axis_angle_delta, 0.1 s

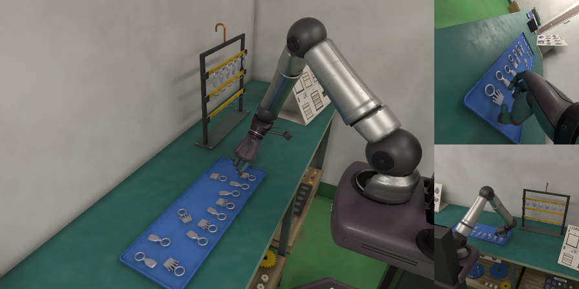R 488 -116 809, 29 2 -96, -5 100 0, 22, tips 16 21 107, 16 72 108, 7 44 74, -10 40 66, -21 39 59. Base. Camera 148 719 1496, 40 -74 -54, -89 -46 -1

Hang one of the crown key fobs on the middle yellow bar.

position: 0.0 0.0 -1.9; gripper: 2.1; thumb: 0.0 0.0 0.0; index: 0.0 0.0 0.0; middle: 0.0 0.0 0.0; ring: 0.0 0.0 0.0; little: 0.0 0.0 0.0
base: 0.0 0.0 0.0
